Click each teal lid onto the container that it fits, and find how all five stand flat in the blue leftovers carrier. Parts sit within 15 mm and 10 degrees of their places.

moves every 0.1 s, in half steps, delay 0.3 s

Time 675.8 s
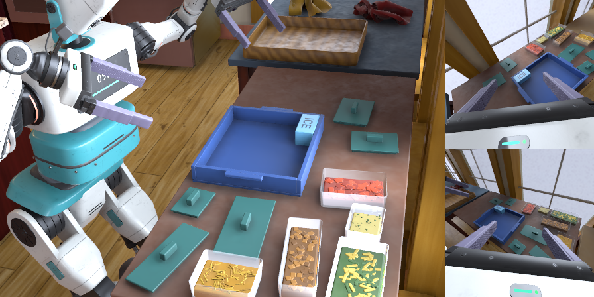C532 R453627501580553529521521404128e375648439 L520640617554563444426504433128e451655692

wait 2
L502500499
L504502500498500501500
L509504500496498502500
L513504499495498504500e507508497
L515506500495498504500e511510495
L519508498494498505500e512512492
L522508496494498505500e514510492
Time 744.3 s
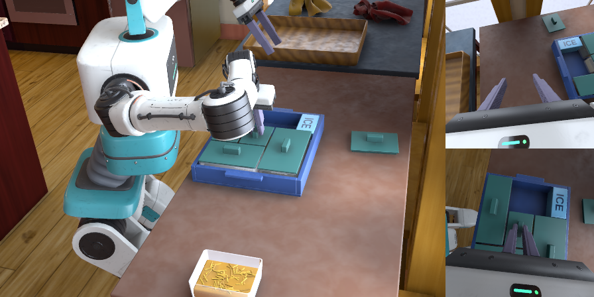C532 R510690574513591539596499471020e496620473 L528667663552583481467499406074e434636714

hold
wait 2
R500488500
R500474500
R503454501
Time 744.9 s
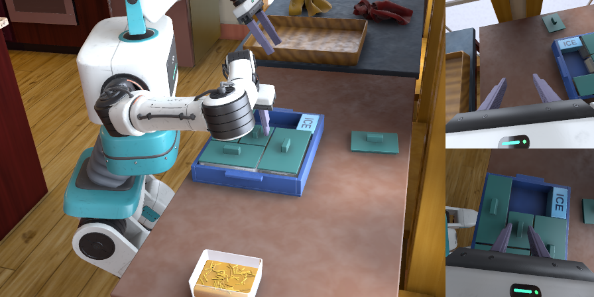C532 R510690574513591539596499471044e496620473 L528667663552583481467499406074e434636714

R514438502500502500500
R539436504500510500500
R562446507500518500500
R571470505500528500500
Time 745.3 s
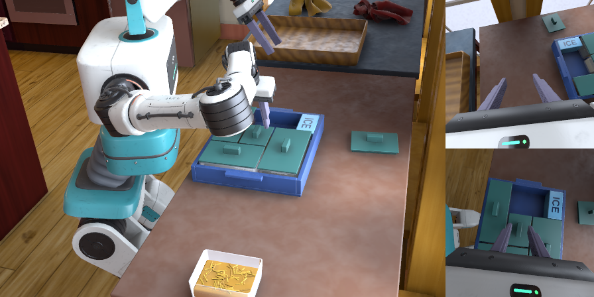C532 R512681574513591539595499470044e495617473 L528667663552583481467499406074e434636714

R571488505501534497500e506480523
R571498505501536497500
R570500503501536497500
R570500503501538497500
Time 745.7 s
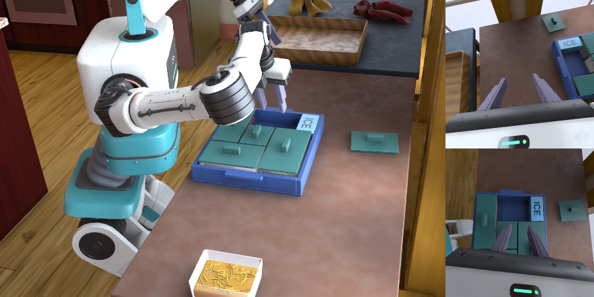C532 R526673575520591536588499453044e496613478 L528667663552583481467500406074e434636714

R568498504501538497500
R567500502501536497500
R567500502503536497500
R567500502501536497500
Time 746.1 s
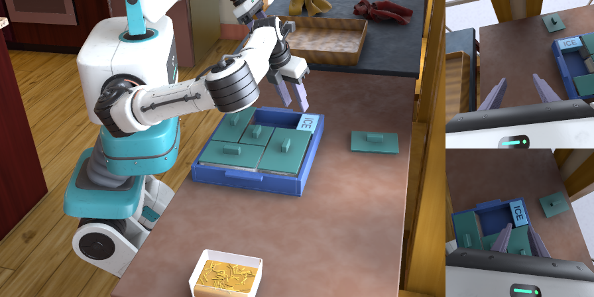C532 R541673576530591529571499430044e499611484 L528667663552583481467500406074e434636714

R567500502501536497500
R567500502501536497500e513490547
R565500503501536497500
R565498503501536497500
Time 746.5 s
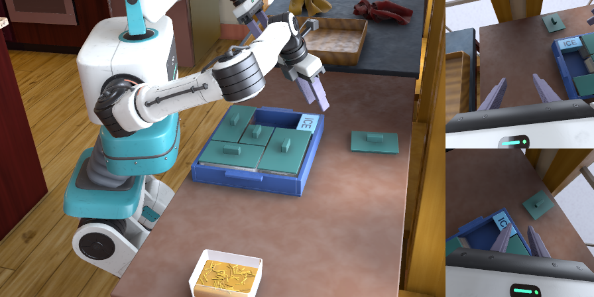C532 R556673577538590521550499413044e502610493 L528667663552583481467500406074e434636714

R565500503501536497500
R567500502501536497500
R564502501500536496500
R564508501500536496500
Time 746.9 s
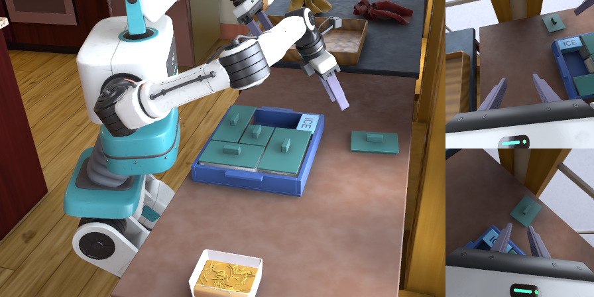C532 R570673578543590510524499403044e505609505 L528667663552583481467500406074e433636714

R563514502501536497500
R561530503501534497500
R555548501501532497500
R536562501501522497500
